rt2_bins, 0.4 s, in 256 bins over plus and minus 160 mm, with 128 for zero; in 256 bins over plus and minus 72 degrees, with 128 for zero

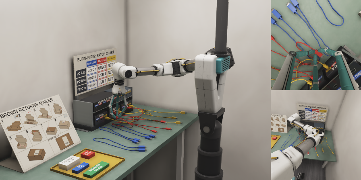R 629 -112 97, 9 0 -100, 99 14 9, 12, tips 0 -11 200, 15 7 201, -10 3 201. Base. Camera -510 1583 781, 50 -83 -25, -86 -51 0

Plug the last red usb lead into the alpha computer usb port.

0 170 123 101 128 125 130 255 128 131 127 119 125 124 137 127 124 128 128 128
